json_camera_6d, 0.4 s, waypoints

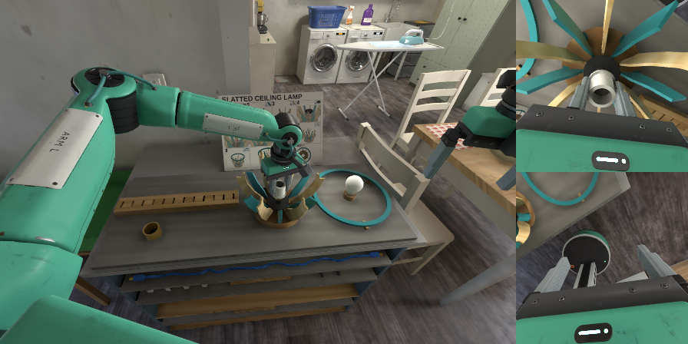R 379 8 384, 0 74 67, 97 16 -18, 110. L 67 53 666, 0 74 67, -92 25 -29, 38. Base. Head 14 42. Camera 604, 0 -74 -67
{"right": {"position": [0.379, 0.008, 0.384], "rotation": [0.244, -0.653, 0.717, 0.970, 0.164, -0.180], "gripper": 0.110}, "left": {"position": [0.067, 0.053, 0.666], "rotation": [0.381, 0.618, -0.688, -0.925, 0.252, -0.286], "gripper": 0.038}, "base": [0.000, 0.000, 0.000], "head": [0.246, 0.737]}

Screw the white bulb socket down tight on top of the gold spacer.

{"right": {"position": [0.379, 0.008, 0.384], "rotation": [0.244, -0.653, 0.718, 0.970, 0.164, -0.180], "gripper": 0.110}, "left": {"position": [0.067, 0.053, 0.666], "rotation": [-0.528, 0.568, -0.631, -0.849, -0.356, 0.391], "gripper": 0.030}, "base": [0.000, 0.000, 0.000], "head": [0.245, 0.737]}
